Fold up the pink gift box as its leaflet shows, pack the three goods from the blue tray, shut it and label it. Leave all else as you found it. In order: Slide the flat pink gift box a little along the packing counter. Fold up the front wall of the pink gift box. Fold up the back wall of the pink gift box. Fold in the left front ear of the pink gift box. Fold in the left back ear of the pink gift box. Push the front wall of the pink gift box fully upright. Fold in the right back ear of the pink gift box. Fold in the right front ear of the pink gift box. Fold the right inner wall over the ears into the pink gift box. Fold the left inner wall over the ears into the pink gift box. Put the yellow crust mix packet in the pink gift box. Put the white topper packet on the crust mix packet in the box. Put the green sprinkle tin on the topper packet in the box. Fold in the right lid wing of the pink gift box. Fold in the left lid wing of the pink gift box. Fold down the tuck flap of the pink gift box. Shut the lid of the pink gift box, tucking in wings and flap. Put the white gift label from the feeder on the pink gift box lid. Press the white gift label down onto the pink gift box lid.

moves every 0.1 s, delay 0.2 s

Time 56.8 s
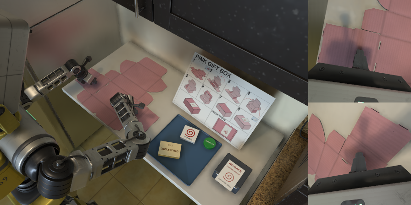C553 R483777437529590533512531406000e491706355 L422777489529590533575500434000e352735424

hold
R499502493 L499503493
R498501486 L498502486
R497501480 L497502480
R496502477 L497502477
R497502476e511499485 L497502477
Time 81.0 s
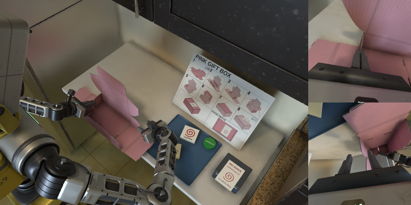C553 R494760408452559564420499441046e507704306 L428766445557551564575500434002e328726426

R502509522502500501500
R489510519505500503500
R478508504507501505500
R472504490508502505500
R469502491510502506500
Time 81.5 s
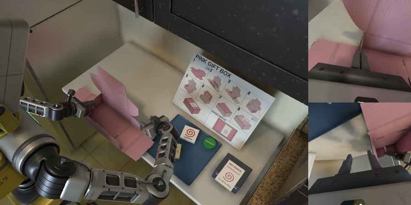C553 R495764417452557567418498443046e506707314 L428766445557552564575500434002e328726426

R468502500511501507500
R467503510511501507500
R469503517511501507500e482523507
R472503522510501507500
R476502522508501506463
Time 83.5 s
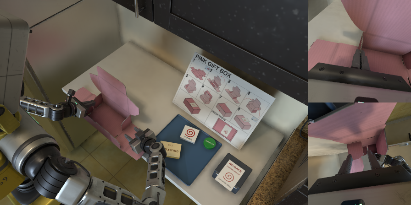C553 R478763397441549564427502431046e502711297 L428766445556552564575500434002e328726426

R473505458499497499500
R469506467501499502500
R470507478502500502500
R472509495503500504500
R474510509505499506500
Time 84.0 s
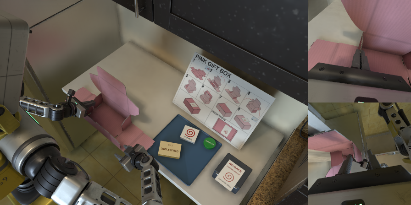C553 R467765375439556555434502425046e503700283 L428766445556552564575500434002e328726426

R485507510
R496502504501500501500
R500500500
hold
R501500502
R507500515500500501500
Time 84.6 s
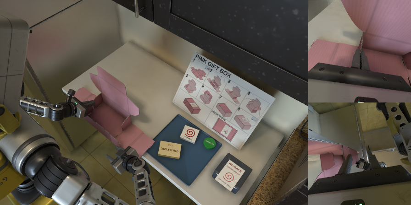C553 R458768377435550558434502425046e500705283 L428766445556552564575500434002e328726426

R513500528501500501500
R508499533502500501500
R498499534502500502500
R487499534502500502500
R480500533502500502500
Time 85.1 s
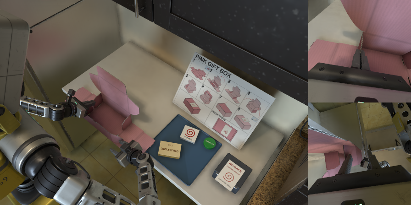C553 R461768387435548558434502425046e501709290 L428766445556552565576500435003e328726426

R474500531502500502500e498512529
R472499528502499502463
R480500513
R489500499500500500500
R495499496
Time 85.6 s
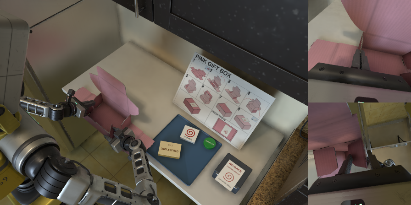C553 R452768402433544560434502425046e499717305 L428766445556552564575500434003e327726426

R494499495500500500497
R495499497
R498500498500499500538
R504500501499499498500
R513499502497499496500
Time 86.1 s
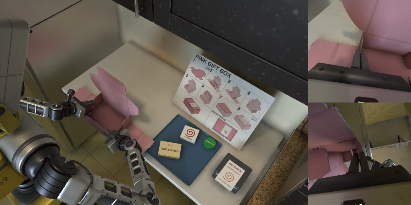C553 R447768402433544560434501425008e499717304 L428766445557551564575500434003e327726426

R530497488
R542496472498498496500
R535495473496493484500
R522495484493488471500
R517496490491485465500
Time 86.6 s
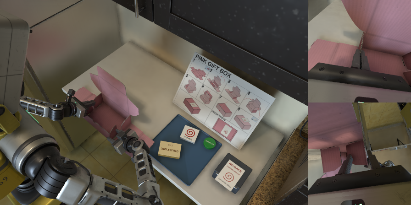C553 R457767399435549558434502425046e502711299 L428766445557552564575500434002e328726426

R518496491491485464500
R518496491491486465500
R518496491491486465500
R516498491491486464500
R514499491491485464500
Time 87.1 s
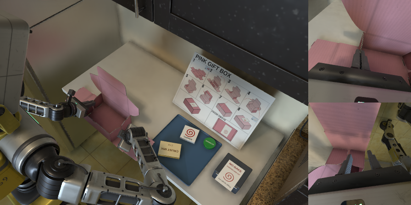C553 R470764390467588533465522409046e511696306 L428766445556552564575500434002e328726426

R512500490491485465500e499499534
R510501488493485466500e497501532
R508504485500480470500e498503512
R506508482506473475500e500504490
R502511478508470477500e500506478
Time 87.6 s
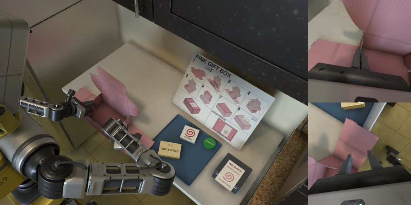C553 R477764384525595518507517402046e511695322 L428766445556552564575500434002e328726426

R498514478509469478500e499508473
R495517478510469479500e497509473
R493519478510469479500e493514465
R494519482510469478500e489516456
R496520486510471479500e486514457
